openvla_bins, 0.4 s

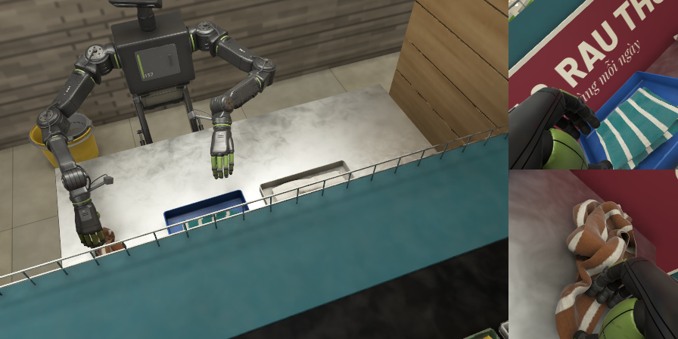R -529 228 1497, 2 63 78, 34 73 -60, 43, tips 15 18 124, 21 76 126, 4 76 125, -13 76 121, -27 78 110. L -121 5 1471, 2 88 48, 1 -48 88, 41, tips 15 -19 124, 21 -75 126, 4 -75 125, -12 -76 122, -28 -77 109. Base. Camera 2164, -2 -64 -77

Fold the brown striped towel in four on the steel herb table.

128 130 131 128 128 128 114 128 128 128 128 128 128 129 128 128 128 128 128 128 128 128 128 128 128 128 128 128 109 128 128 128 128 128 128 128 128 128 128 128 128 128 128 128 128 128 128
